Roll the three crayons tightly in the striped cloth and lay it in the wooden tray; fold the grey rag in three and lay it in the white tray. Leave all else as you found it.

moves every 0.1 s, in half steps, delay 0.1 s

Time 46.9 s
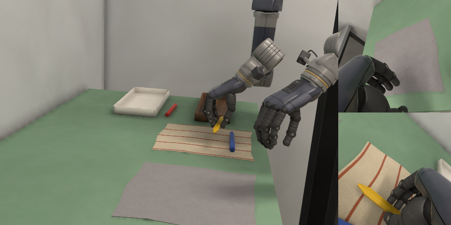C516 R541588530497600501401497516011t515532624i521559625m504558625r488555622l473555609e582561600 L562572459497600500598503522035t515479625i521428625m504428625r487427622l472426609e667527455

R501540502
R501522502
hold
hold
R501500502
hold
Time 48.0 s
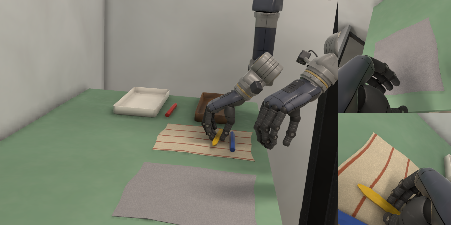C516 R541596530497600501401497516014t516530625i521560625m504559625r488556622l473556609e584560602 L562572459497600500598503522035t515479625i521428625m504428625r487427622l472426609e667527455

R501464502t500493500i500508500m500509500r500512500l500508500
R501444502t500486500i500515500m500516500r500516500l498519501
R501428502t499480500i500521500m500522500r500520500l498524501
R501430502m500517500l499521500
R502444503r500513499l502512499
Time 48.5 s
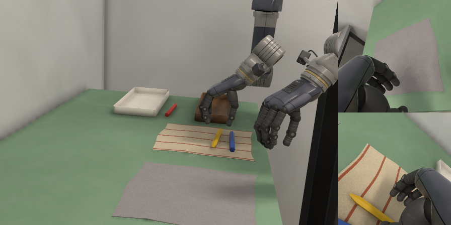C516 R541582530497600500401497516051t515513625i521580626m504580626r487576622l471579610e581561599 L562572459497600500598503522035t515479625i521428625m504428625r487427622l472426609e667527455

R502464503l502505499
R501484502l501502500
hold
Rt500501500
hold
hold
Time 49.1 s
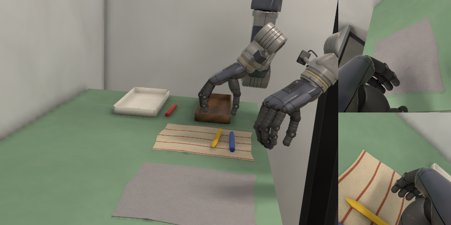C516 R541576530497600500401497516062t515508625i521585625m504585625r487586621l472588609e578561595 L562572459497600500598503522035t515479625i521428625m504428625r487427622l472426609e667527455

hold
R499500506
hold
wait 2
B500502497
B499506487
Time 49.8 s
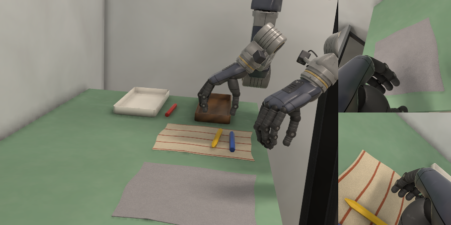C516 R540576531497600500401497516062t515508625i521585625m504585625r487586621l472588609e578561596 L562572459497600500598503522035t515479625i521428625m504428625r487427622l472426609e667527455

B498513472
B497520458
B496526447
B496531438
B496534431
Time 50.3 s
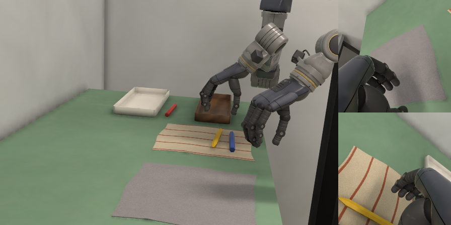C516 R542576533497600501404497527062t515508625i521585625m504585625r487586621l472588609e588561593 L555572460497600500599503510035t515479625i521428625m504428625r487427622l472426609e659527443

B496535428
B496535428
B497533431
B497530437
B497526447
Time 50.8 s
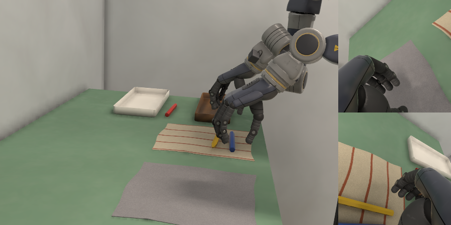C516 R548576537497600502415497552062t515508625i521585625m504585625r487586621l472588609e607561583 L541572462497600501599503483035t515479625i521428625m504428625r487427622l472426609e636527419

B497521458
B498514472
B499506486
hold
hold
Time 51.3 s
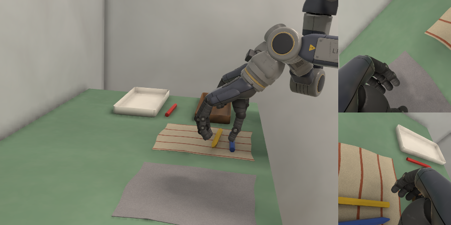C516 R550576538498600502423497563062t515508625i521585625m504585625r487586621l472588609e616561576 L533572465497600502595503470035t515479625i521428625m504428625r487427622l472426609e622527410

hold
hold
R488502519500496500500i500498500m500498500r500498500l500499500 L502500499
R475504547500492500500t500508500i500490500m500490500r500490500l500491500
R458506576500486500500t500510500i500488500m500488500r500488500l500489500
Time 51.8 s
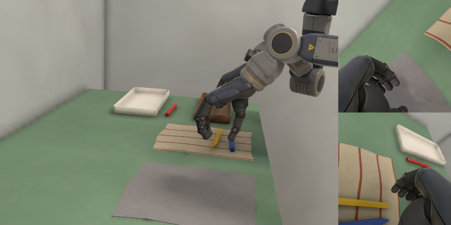C516 R550576539498600502422497563062t515508625i521585625m504585625r487586621l472588609e617561576 L533572466497600501595503470035t515479625i521428625m504428625r487427622l472426609e622527410

R446508598500482500500t500510500i500488500m500488500r500488500l500490499
R439510609498478501500t500510500i500494500m500494500r500495500l500491500
R434512613499478503500t500505500i500498500r500495500l500495500
R432510616501478502500t501509498i500494499m500496499l500497500
R432510616501478502500t500503500i500498500m500497500r500497500l500499500
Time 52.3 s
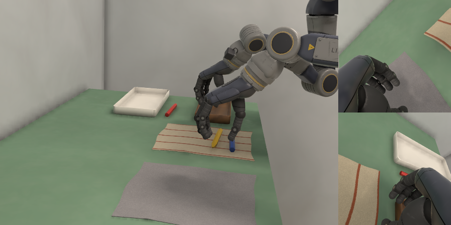C516 R534579566498600501412498548034t515522625i521571626m504571625r487572622l472572609e627560576 L533572466497600501595503470035t515479625i521428625m504428625r487427622l472426609e622527410

R432510616501478502500t501512497i500494499m500497499
R433510615501478502500t502523493i499488497m501494498
R436510609499478503500t500498500i500501500m500501500 L503498501
R441508598499480503500m500502501
R458506576501486502500
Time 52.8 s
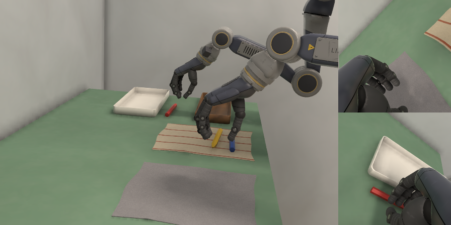C516 R516582596498600501404498529008t516540620i521560624m504565624r487569621l472571609e613561575 L533572466497600501595503470035t515479625i521428625m504428625r487427622l472426609e622527410

R473502550501490502500
R487500525
hold
hold
hold
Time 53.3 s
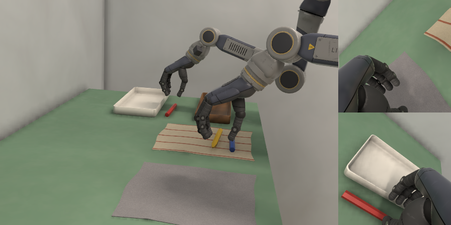C516 R509583608498600501402498521028t515526624i521568625m504568625r487569621l472571609e604559578 L533572466497600501595503470035t515479625i521428625m504428625r487427622l472426609e622527410

hold
hold
R502518499
R501538497
R501546497
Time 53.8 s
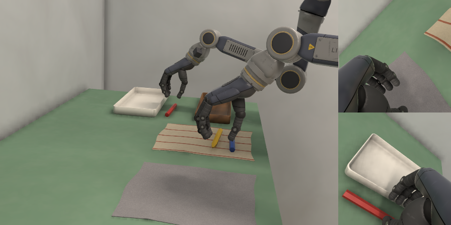C516 R509585608498600501402497521028t515525624i521568625m504568625r488569621l472571609e604559578 L533572466497600501595503470035t515479625i521428625m504428625r487427622l472426609e622527410

R502546499
R503540501
R503532501
R503518501
R503506501500502500500
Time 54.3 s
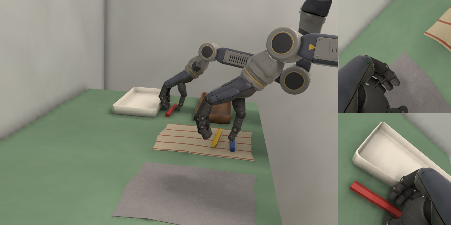C516 R509597608498600501402498521028t515525624i521568625m504568625r488569621l472571609e607560577 L533572466497600501595503470035t515479625i521428625m504428625r487427622l472426609e622527410

hold
hold
Rt500503500i500497500m500496500r500496500l500496500
Rt500504500i500496500m500495500r500495500l500495500
Rt500504500i500496500m500495500r500495500l500495500
Rt500504500i500496500m500495500r500495500l500495500
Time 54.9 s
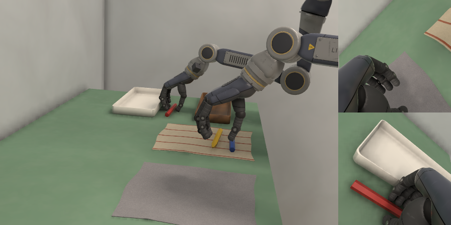C516 R509597608498600501402498522023t515528624i521566625m504565625r487566622l472568609e607560577 L533572466497600501595503470035t515479625i521428625m504428625r487427622l472426609e622527410

Ri500496500m500495500r500495500l500494500
Rt500503500i500496500m500495500r500495500l500494500
Rt500503500i500496500m500495500r500495500l500494500
Rt500499500i500496500m500500499r500495500l500494500
Ri500495500m500501499r500495500l500494500
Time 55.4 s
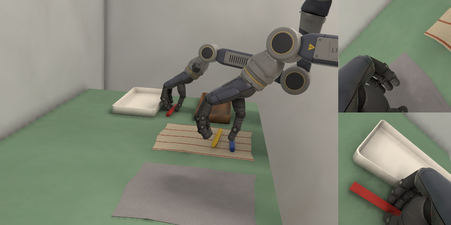C516 R509597608498600501402498522014t515531624i521560625m504559626r487558622l472559609e607560577 L533572466497600501595503470035t515479625i521428625m504428625r487427622l472426609e622527410

Ri500497500r500500499
Rt500508498i500499499m500497500r500499500l501499500
Rt501514496i499497498m500495499
Rt501517495i499495497m500494498r500499500
Rt501514496i499493497r501497499
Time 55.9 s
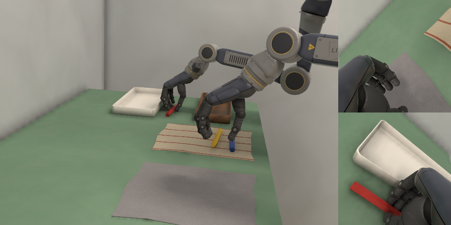C516 R509597608498600501402498522012t515531624i521558625m504558625r487556622l473554610e607560577 L533572466497600501595503470035t515479625i521428625m504428625r487427622l472426609e622527410

Ri500492497
R501492502m501496499
R501482502r500498499
R501466502
R503452498
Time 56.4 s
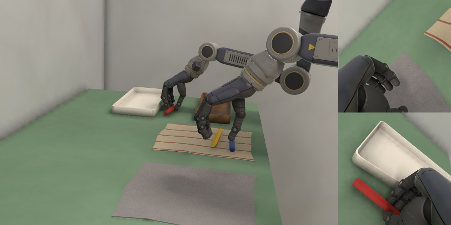C516 R509595608498600501402498522011t516532624i521559625m504557625r488555622l473554610e607560577 L533572466497600501595503470035t515479625i521428625m504428625r487427622l472426609e622527410

R504432488
R508422471500498500500
R521444435t499513496m500496498r500499500
R533478399500498500500
R540498380500496500500
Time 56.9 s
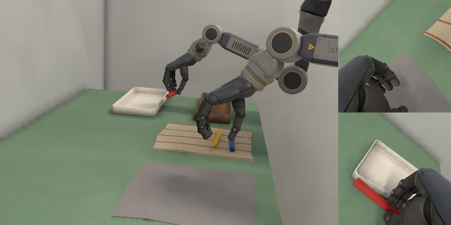C516 R511580601497600501402497521011t516532624i521559625m504557625r488554621l473554610e606560577 L533572466497600501595503470035t515479625i521428625m504428625r487427622l472426609e622527410

R542502375
R540504373499496498500
R539506374
R540506376498496501500
R541504377498496501500
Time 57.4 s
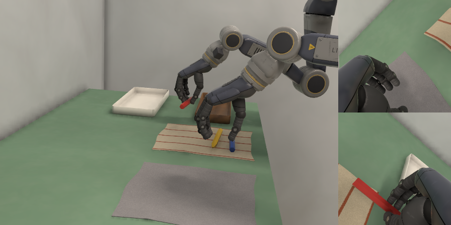C516 R521580567498600501402497518011t516532624i521559625m504557625r488555622l473554610e619561575 L533572466497600501595503470035t515479625i521428625m504428625r487427622l472426609e622527410

R538504384
R533510394499498498500
R525522423
R518534453500498500500
R511544479
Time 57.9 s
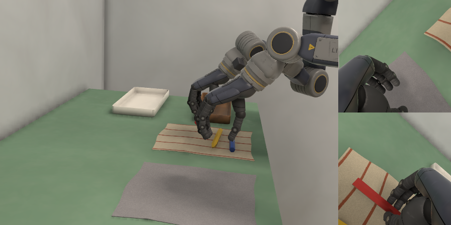C516 R530583537497600501401497516011t516532624i521559625m504557625r488555622l473554610e618561576 L533572466497600501595503470035t515479625i521428625m504428625r487427622l472426609e622527410

R506550494t498513497r500498499
R503546501
R501540502
R501522502
R501506502
